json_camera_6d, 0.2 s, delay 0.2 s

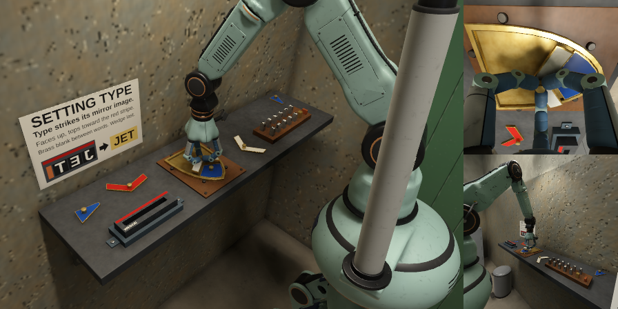R -91 16 1078, -8 80 60, 33 59 -74, 7, tips 0 -11 131, 10 5 132, -10 7 131. Base. Camera 691, 8 -80 -60
{"arm": {"position": [-0.091, 0.016, 1.078], "rotation": [0.942, -0.137, 0.307, 0.326, 0.589, -0.740], "gripper": 0.007, "thumb": [0.000, -0.011, 0.131], "index": [0.010, 0.005, 0.132], "middle": [-0.010, 0.007, 0.131]}, "base": [0.000, 0.000, 0.000]}

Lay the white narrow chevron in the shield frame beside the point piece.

{"arm": {"position": [-0.091, 0.022, 1.081], "rotation": [0.943, -0.146, 0.300, 0.327, 0.576, -0.749], "gripper": 0.006, "thumb": [0.000, 0.005, 0.118], "index": [-0.014, -0.007, 0.110], "middle": [0.011, -0.007, 0.110]}, "base": [0.000, 0.000, 0.000]}
